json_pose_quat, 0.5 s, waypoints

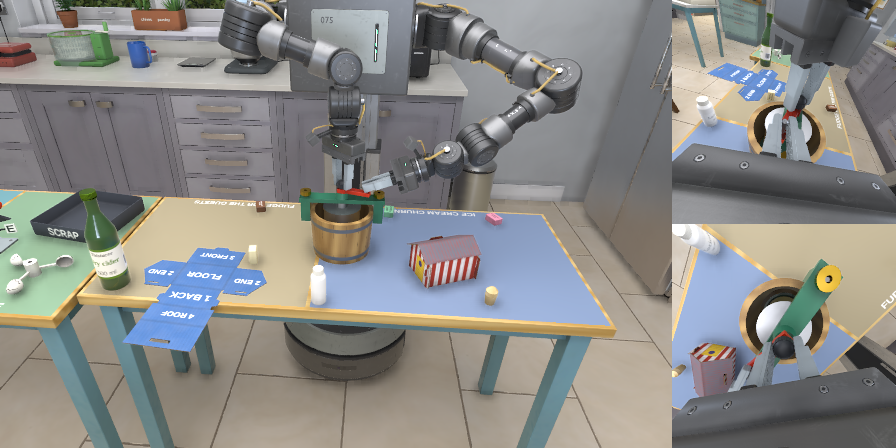R 443 20 206, 0 0 -100, -65 -76 0, 28. L 455 85 206, 13 -93 -34, -99 -13 0, 8. Base. Camera 1457 125 702, -85 -10 -52, -12 99 1
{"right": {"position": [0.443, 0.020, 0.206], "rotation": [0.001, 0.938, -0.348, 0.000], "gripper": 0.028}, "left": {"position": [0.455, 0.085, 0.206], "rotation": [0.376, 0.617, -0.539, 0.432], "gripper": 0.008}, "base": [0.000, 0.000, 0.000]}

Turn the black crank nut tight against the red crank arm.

{"right": {"rotation": [0.001, 0.794, -0.608, -0.001], "gripper": 0.018}, "left": {"rotation": [0.376, 0.617, -0.540, 0.432], "gripper": 0.009}}
